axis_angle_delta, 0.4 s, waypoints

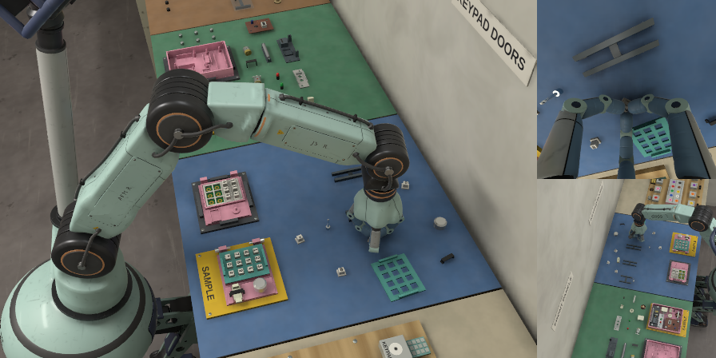R 540 -95 11, 1 1 -100, 61 -79 0, 7, tips 0 -11 133, 10 5 133, -11 6 133. Base. Camera 239 -706 936, 10 66 -74, 97 -22 -6

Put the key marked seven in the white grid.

position: -0.7 0.5 3.2; rotation: 0.02 -0.27 0.96 0.6; gripper: 0.0; thumb: 0.0 0.5 -0.4; index: -0.8 -0.4 -0.6; middle: 0.8 -0.4 -0.6
base: 0.0 0.0 0.0
